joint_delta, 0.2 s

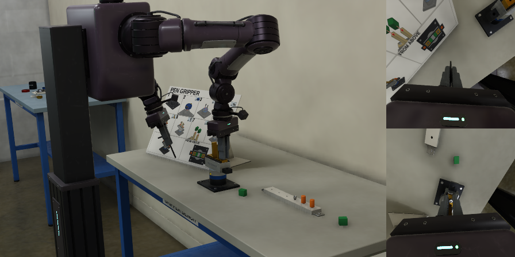R joints 89 23 -115 108 -66 -8 61, 378 -65 116, 0 0 -100, -93 -38 0, 9. L joints 79 84 -120 133 -36 -25 -100, 321 235 110, 25 -23 -94, -65 -76 1, 5. Torso joints 829. Base. Camera -551 -1636 621, 45 86 -22, 88 -47 -5

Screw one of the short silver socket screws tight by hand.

R472513534502470482772492 L501501500501499500500496 B500500500
